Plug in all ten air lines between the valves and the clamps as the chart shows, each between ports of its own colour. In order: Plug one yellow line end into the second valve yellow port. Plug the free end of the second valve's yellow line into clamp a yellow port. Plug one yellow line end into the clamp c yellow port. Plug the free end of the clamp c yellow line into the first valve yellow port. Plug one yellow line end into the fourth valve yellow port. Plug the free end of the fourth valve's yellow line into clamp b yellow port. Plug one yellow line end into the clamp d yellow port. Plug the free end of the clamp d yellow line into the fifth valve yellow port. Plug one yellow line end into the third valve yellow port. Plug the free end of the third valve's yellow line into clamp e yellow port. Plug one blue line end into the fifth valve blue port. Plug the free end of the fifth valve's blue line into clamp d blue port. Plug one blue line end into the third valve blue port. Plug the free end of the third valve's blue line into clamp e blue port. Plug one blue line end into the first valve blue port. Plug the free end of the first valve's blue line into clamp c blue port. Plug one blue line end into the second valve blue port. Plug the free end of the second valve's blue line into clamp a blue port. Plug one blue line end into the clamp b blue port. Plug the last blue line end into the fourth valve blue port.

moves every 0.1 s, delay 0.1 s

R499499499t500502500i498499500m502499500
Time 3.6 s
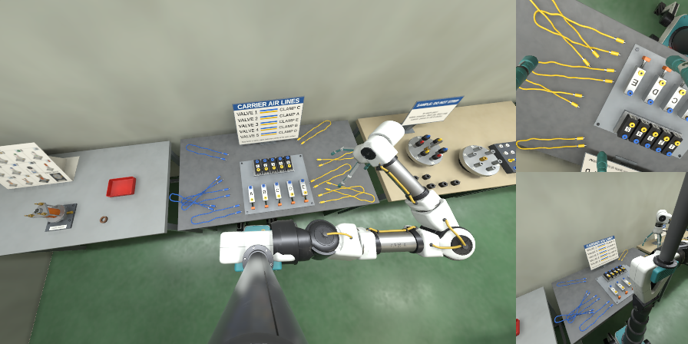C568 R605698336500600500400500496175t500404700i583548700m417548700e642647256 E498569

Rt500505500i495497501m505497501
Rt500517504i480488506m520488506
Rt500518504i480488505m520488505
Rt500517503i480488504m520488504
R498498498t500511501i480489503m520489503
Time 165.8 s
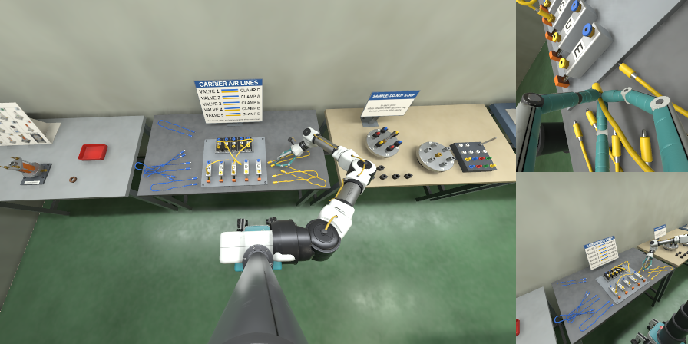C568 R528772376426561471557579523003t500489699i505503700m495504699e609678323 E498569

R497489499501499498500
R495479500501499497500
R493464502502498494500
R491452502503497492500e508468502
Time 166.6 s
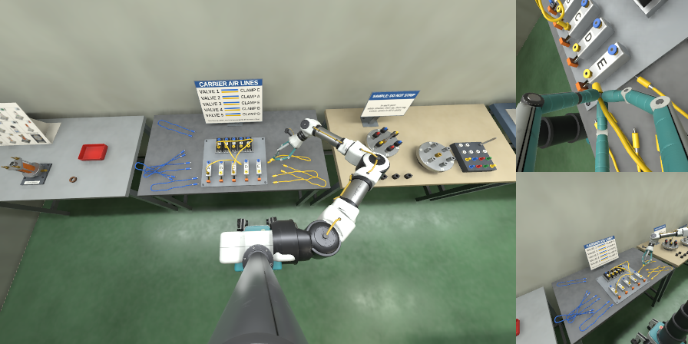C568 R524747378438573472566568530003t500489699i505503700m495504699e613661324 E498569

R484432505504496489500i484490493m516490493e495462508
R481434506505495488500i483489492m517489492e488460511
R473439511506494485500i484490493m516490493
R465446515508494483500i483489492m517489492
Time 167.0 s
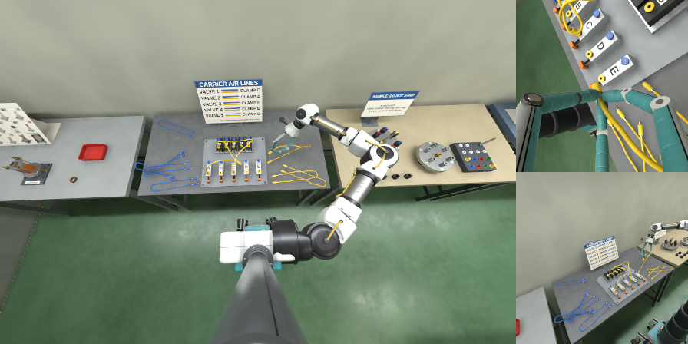C568 R519725381450583473573556538002t500489699i505503700m495504699e609647327 E498569

R456459519509493481500i484490492m516490492
R452471521510493481500
R449482523511493481500
R447490524511493481500i483489492m517490492e429476529
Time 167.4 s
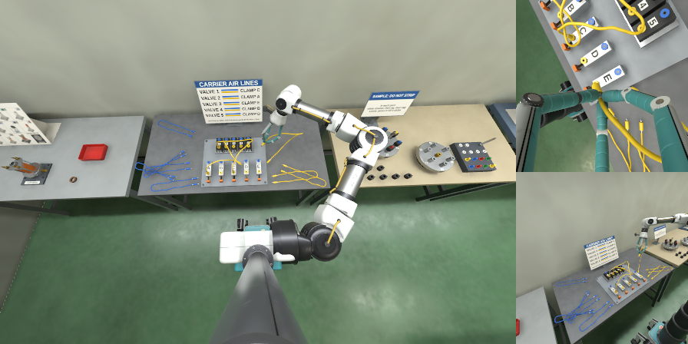C568 R506714388472594480580534549002t500489699i505503699m495504699e590636338 E498569

R446495525512493481500
R446497525512493481500
R446498524513493481500t500515495i480488491m519488491
R446499524513493482500t500517494i478487489m521487489
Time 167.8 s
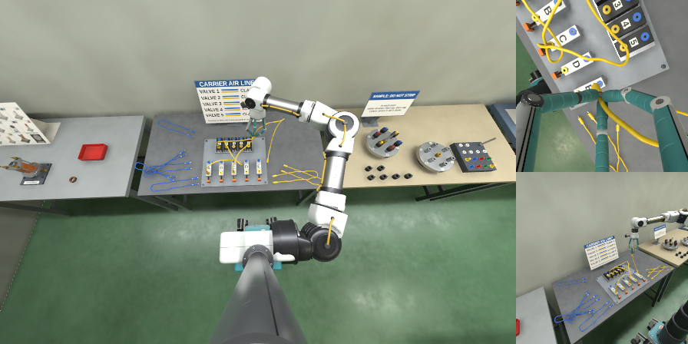C568 R490713398496600491580509559002t500489699i505503700m495503699e563630346 E498569

R446500524514493482500t500518493i477486488m522486488
R448503523514494483500e415502499
R454513520513494485500
R463523515511495488500
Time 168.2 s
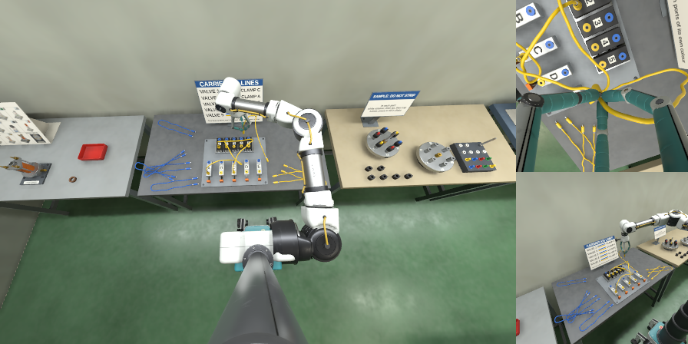C568 R474715407516598507575484564002t500489699i505503699m495503699e535630347 E498569

R477533509508497492500
R489537505
R497538501t500515495i480488491m519489491
R500537500t500512496i484490493m516490493
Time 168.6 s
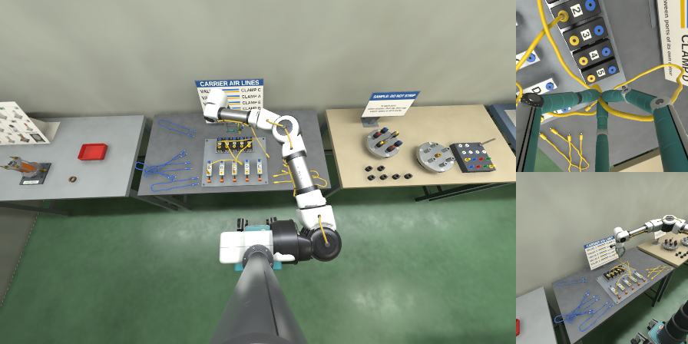C568 R469727411523596513572474565002t500489699i505503700m495503699e525638346 E498569

R500538498e496521501
R500538498e495520500
R500535496i483490492
R502532494
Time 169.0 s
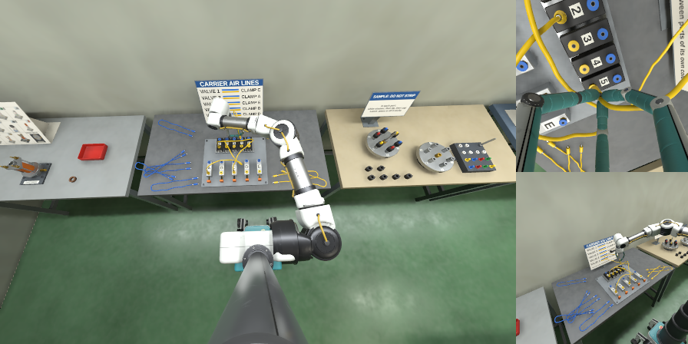C568 R469740411523596513571474565002t500489699i505503700m495503699e524645347 E498569

R504525491
R506520489
R505511491
hold
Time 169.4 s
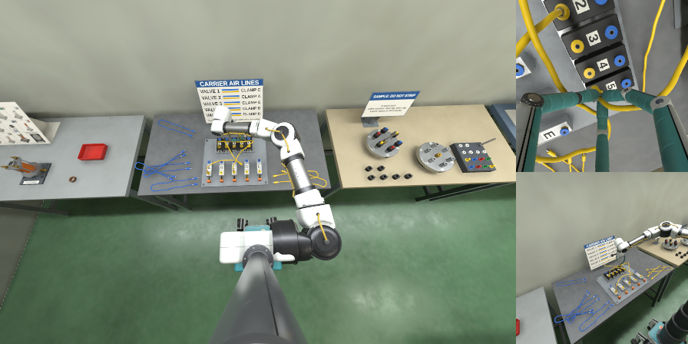C568 R471748408523596514571474565002t500489699i505503700m495503699e525648347 E498569

hold
hold
hold
hold
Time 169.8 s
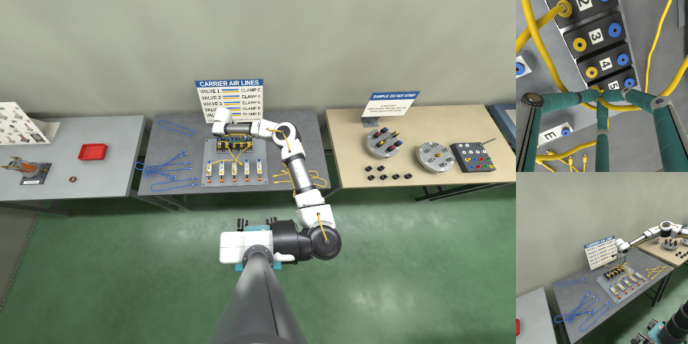C568 R471749408523596514571474565002t500489699i505503700m495503699e527648348 E498569

hold
hold
R499503499503499503500
R499507498505498506500
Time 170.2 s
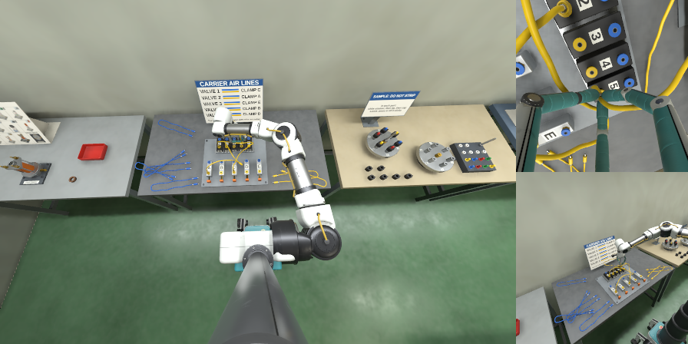C568 R471749408522597514572474565002t500489699i505503700m495503699e527648348 E498569

R500511498507497509500
R500513497508497510500
R500513497506497508500
R499512497504498505500
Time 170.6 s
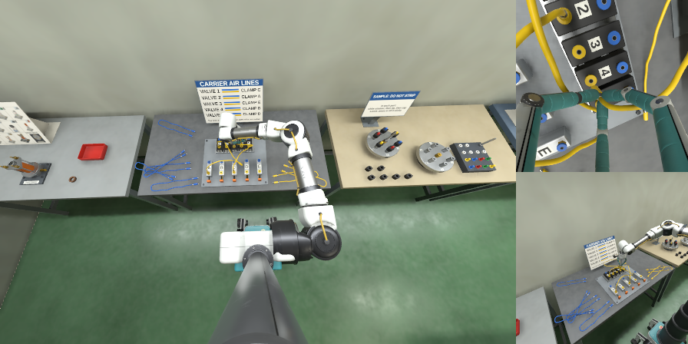C568 R470753408511597523572476565002t500489699i505503700m495503699e537648350 E498569

R498510498502499503500e502505501
R498510498
R499509499
R499507499
